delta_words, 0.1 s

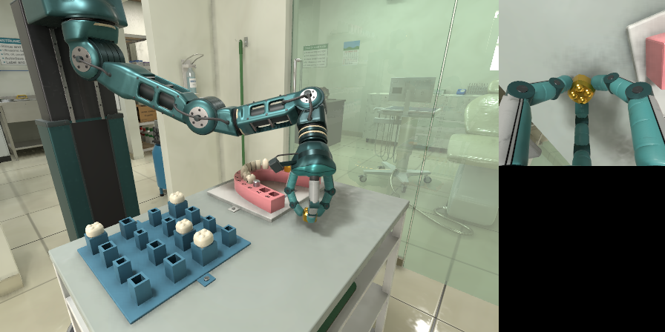R 129 289 520, -1 100 -7, 11 7 99, 28, tips 0 -22 151, 19 11 152, -19 11 152. Base. Camera 321, -1 32 95, 100 2 0

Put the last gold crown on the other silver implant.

R left 1 up 38 away 1 ccw 1 close 15t500513494i480489489m519490491 B500500500
